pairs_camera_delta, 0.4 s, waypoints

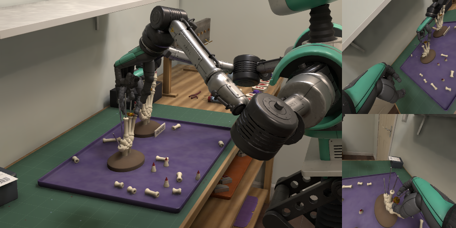R -125 -11 1570, 3 100 -5, -90 1 -44, 13, tips 16 27 125, 16 67 126, 7 44 69, -10 41 61, -22 40 55. L -80 -43 1226, -2 95 31, 77 22 -59, 10, tips 15 -29 125, 15 -65 126, 6 -43 74, -10 -41 66, -22 -39 60. Base. Camera 644, 3 -95 -31

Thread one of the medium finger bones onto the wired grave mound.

R: position x=+0 y=-9 z=-2 thumb thumb_x=-1 thumb_y=+0 thumb_z=+0 index index_x=+0 index_y=+1 index_z=+0 middle middle_x=+0 middle_y=+0 middle_z=+3 ring ring_x=+0 ring_y=-1 ring_z=+3 little little_x=+0 little_y=+0 little_z=+2 | L: position x=+0 y=+0 z=+0 grip=-1 thumb thumb_x=+0 thumb_y=+0 thumb_z=+0 index index_x=+0 index_y=+0 index_z=+0 middle middle_x=+0 middle_y=+0 middle_z=-1 ring ring_x=+0 ring_y=+1 ring_z=+0 little little_x=+1 little_y=+0 little_z=+0 | base forward=+1 left=-1 turn_left=-0.1
